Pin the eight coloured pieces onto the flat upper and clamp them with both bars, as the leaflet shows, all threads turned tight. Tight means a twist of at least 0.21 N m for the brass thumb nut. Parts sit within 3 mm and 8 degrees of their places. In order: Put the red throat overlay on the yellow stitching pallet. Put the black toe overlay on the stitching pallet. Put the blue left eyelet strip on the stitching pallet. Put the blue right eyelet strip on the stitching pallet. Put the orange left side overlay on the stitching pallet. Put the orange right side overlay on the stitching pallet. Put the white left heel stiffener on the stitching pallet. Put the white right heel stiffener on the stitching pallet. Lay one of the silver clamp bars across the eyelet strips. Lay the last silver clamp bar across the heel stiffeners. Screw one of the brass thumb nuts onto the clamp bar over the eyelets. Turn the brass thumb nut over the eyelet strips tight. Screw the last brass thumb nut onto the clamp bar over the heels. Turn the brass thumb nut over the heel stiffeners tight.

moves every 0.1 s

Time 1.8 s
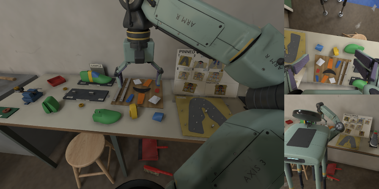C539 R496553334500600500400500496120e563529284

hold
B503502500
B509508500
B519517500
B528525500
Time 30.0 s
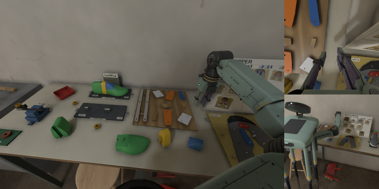C539 R577603364500600499600500502033e581558272

R467500555501496500500
R475500551501496500500
R482502543501497500500
R487507533501498500500
R493510520501499500500
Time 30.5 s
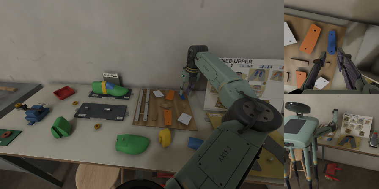C539 R566605387500600499600500507033e570558297

R498511509
R501508502
hold
hold
R500500500
hold
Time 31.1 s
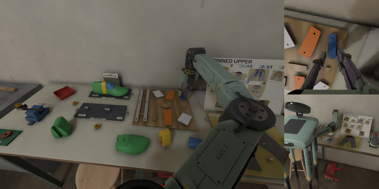C539 R566607388500600500600500507033e569560298

R500501500500500500510
R500503500
R500505500500499500500
R500505500
R501506500
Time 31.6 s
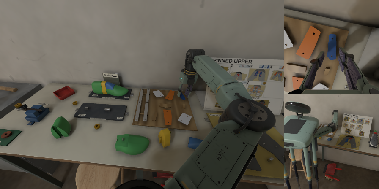C539 R565609388500600500600500508043e569561298

R501508500
R500508499
R500506499
R500503500
hold
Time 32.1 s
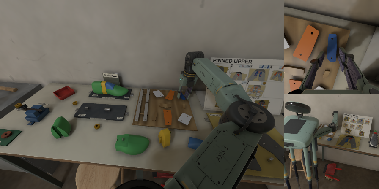C539 R566612388500600500600500508043e570562298

hold
hold
R500500500500500500471
hold
hold
hold
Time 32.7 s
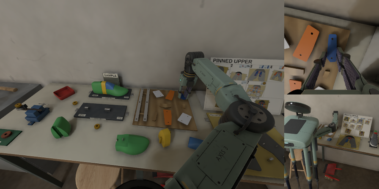C539 R566612388500600500600500508028e570562298

hold
hold
hold
hold
R500494500
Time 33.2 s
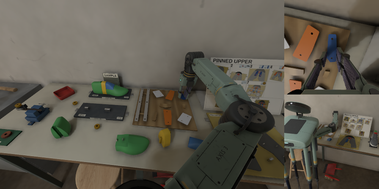C539 R566612388500600500600500508027e570562298

R501483499
R504477489
R510479473
R516485457500501500500
R520493445
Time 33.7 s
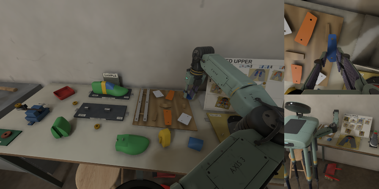C539 R570603375501600501600499508027e575557288

R525499440499501500500
R529501441499502501500
R534501444e516505446
R540500446499501501500e512506449
R545500451499501500500e508506454
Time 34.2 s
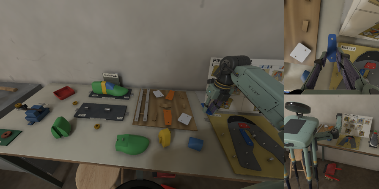C539 R588603345500600501600500505027e585558259

R548500455
R551501458499502500500
R553501460
R553501463
R553500464500501499500
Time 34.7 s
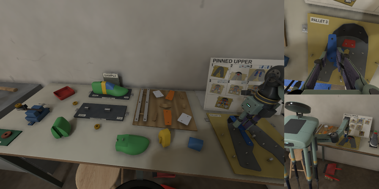C539 R614603324499600500600501503027e586561241

R548500467
R544500470500501499500
R533506478
R521514486
R510517494
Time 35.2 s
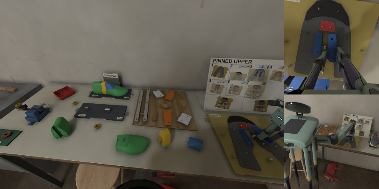C539 R632607312500600500600500502027e586562236

R503513498
R500507500500501500500
R500504501
R500502501500500500500
hold
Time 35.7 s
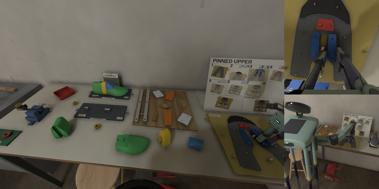C539 R632610312500600500600500501027e586564235

hold
hold
R500502500
R500505499500501500500
R500506499
R500505500
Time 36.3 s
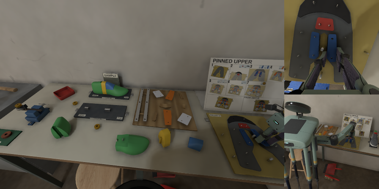C539 R632612312500600500600500501027e586565235

R500505500
R500504500
hold
R500501500
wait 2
R500501500500500500526
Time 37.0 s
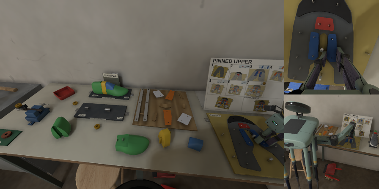C539 R632613312500600500600500501028e586566235

hold
hold
hold
hold
hold
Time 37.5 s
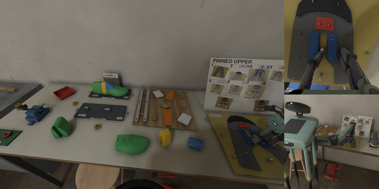C539 R632613312500600500600500501054e586566235

R500494500
R499484501
R492476507500501500500
R481476517500502500500
R468484529500503500500
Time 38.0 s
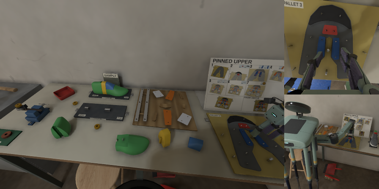C539 R627604317500600500600500498054e586562237

R457492538500505500500
R452498542500506500500
R450500544500506501500
R451501544500506501500
R450500544500506500500
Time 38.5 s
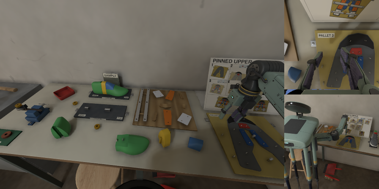C539 R602603339500600500599500488054e586559250

R451500543500505500500
R451500544500505500500
R452501544501506501500
R452500544501506501500
R452499545501506500500
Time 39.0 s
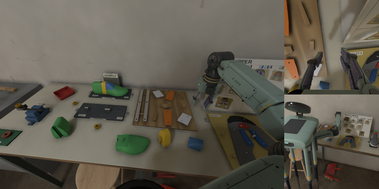C539 R576603362500600500597500478054e582557271

R452500547500506500500
R455500547500506500500
R457500547501505500500
R461500545501505500500
R467501539501505500500
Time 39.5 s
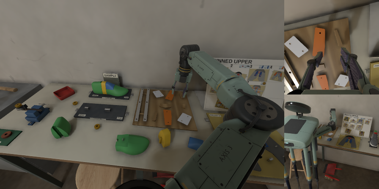C539 R554603386500600499595500468054e569556296

R475503531501504500500
R483508523
R490511514501501500500
R496511506
R500507501
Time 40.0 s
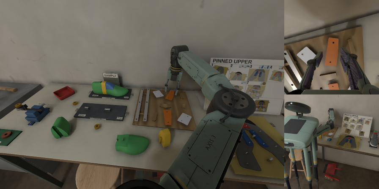C539 R547607395500600501594500465054e562558306

hold
hold
hold
hold
R500506499
R500511499499500500500
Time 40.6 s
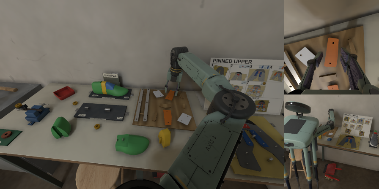C539 R548609395500600500594500465054e563558306

R501512499
R500509500
R500505500
hold
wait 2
R500499500500500500472
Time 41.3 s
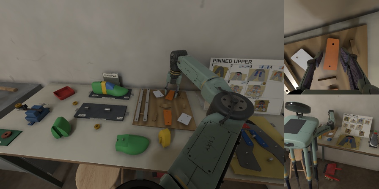C539 R548612395500600500594500465054e563560306

hold
R500500500
hold
hold
hold
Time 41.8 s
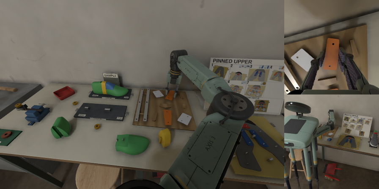C539 R548612395500600500594500465040e563560306

hold
hold
R500494499
R501483498
R509476490
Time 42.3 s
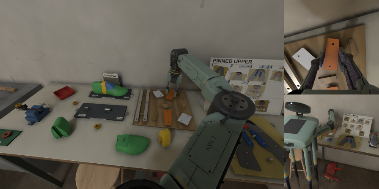C539 R548609394500600500594500465040e563559306

R521479476500498500500e517493477
R533487461500497500500
R541494451500496501500
R544498447500496501500
R545500446499496501500
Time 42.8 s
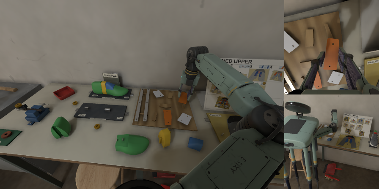C539 R564603374500600501595500470040e576556285

R544501447499496500500
R545501447499496500500
R545500446499496500500
R543500447499496500500
R544501447499496500500
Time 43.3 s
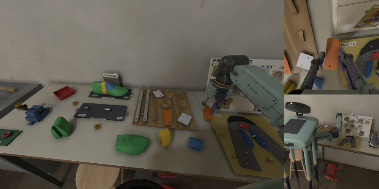C539 R587603346500600500597500477040e585557257

R543500448499496500500
R541500451499496500500
R537500456500497500500e498498463
R528505466500498500500e496493471
R518513478
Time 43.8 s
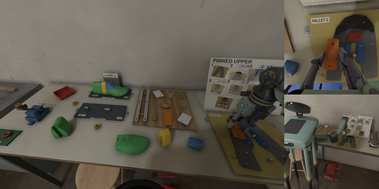C539 R607604322500600500598500482040e585557236

R509517489499499500500
R504514496
R501508499
hold
R500502501
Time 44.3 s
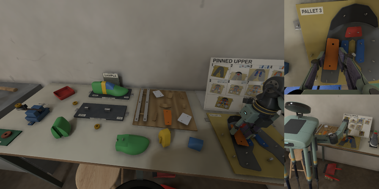C539 R609609319500600500599500483040e585560233

hold
hold
hold
R500503500
R500506500
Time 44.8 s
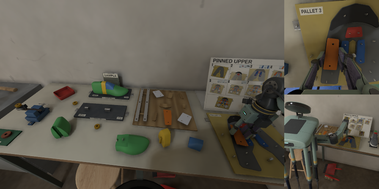C539 R609610320500600500599500483040e585560233

R500507500500501499500
R500505500
R500503500501500500500
hold
hold
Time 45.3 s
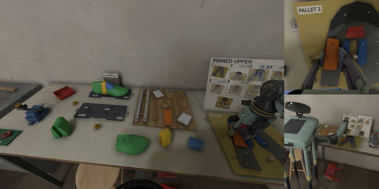C539 R609612320500600500598500483040e585561233

R500500500500500500515
hold
hold
hold
R501501500
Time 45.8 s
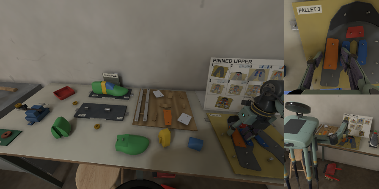C539 R609612320500600500598500482055e585561233

hold
R499494500500499500500
R498483500500498500500
R491477503500489500500
R479478508500474500500
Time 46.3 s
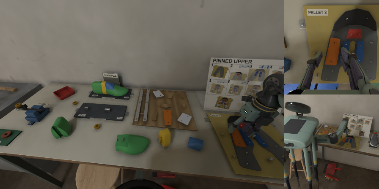C539 R607606320500600501600500493055e585558233

R468486512499461500500
R462494514499454500500
R461499514500452500500
R461500514500452500500e501500510
R460500514500450500500e499491512
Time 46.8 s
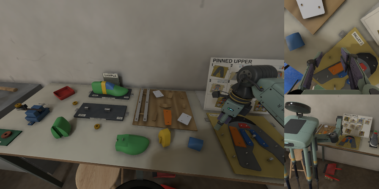C539 R587603328501600500571499570055e585558238

R461500514499451500500e500495514
R460500514499451501500e502504518
R460501514500451501500e502507520
R460501514500450501500e501504521
R460500514500450500500e498493521
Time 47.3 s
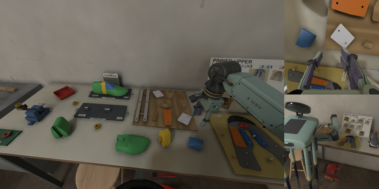C539 R566603335500600500489500599055e585558247

R461500514500451500500e497492522
R460500514500451500500
R461500515500451501500
R461500514500451501500
R463500513500454500500e494496527
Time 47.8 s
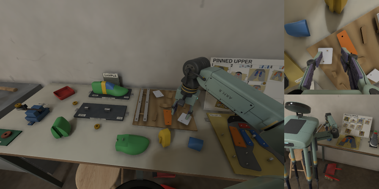C539 R545603343500600500415500553055e584558261

R465500512500458500500e492488524
R471503510500465500500e494495521
R478508508500473500500
R488511504500484500500
R496511502
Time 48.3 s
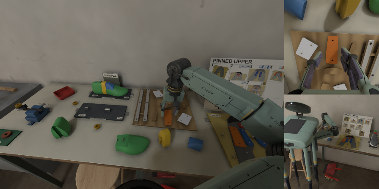C539 R534606347501600500400501507055e582557271

R499508500
hold
R500500500500500500500
hold
hold
R500506500
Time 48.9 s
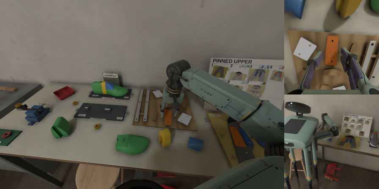C539 R534608347500600500400500507055e582559271

R501511500
R501511501
R500508501
hold
R500502499
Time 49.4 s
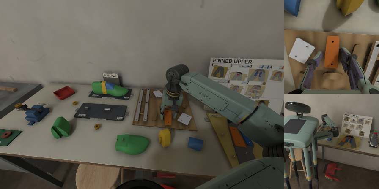C539 R534612347500600500400500507055e582561272

hold
R500500500
R500500501500500501471
hold
hold
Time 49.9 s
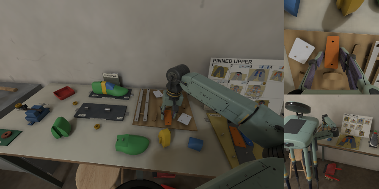C539 R534612347500600500400500507045e583561271

hold
hold
hold
R500498499
R501488499
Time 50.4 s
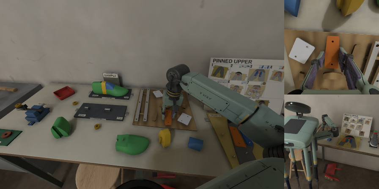C539 R534612347500600500400500507040e583561271

R505479499500503500500
R518478495500514500500
R534482490500527500500
R549489485500538500500
R557497483500544500500
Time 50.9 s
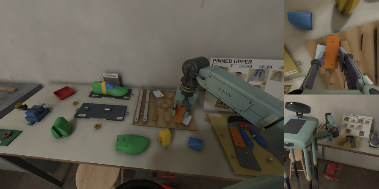C539 R550603342499600500412499547040e584556261

R561501483499547500500
R564500482499549500500
R562500482500548499500
R562500481500549499500
R561500482500548499500e497492478
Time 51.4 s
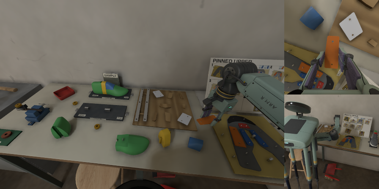C539 R583603332499600500482500598040e584554244

R562500483500548499500e496490483
R561500483500548499500e497493489
R562500482500548500500
R561500482500548500500
R561500482500548499500
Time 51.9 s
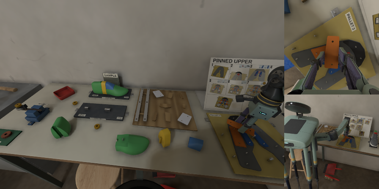C539 R615603323499600500565501576040e583551238

R557500484500545499500
R552500486500541499500
R547501488499536499500
R538503490499529499500
R526510494500521499500
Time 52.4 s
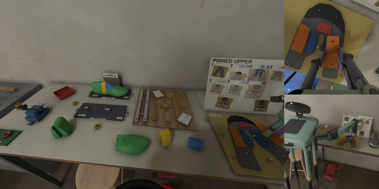C539 R640604315499600500598501520040e584552245

R514517497500512499500
R506516499500505499500
R502510501
R500505501
hold
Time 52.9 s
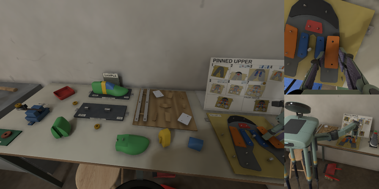C539 R642610315500600500599500513040e585555245

R499501500
hold
R500500500
hold
hold
R500503500
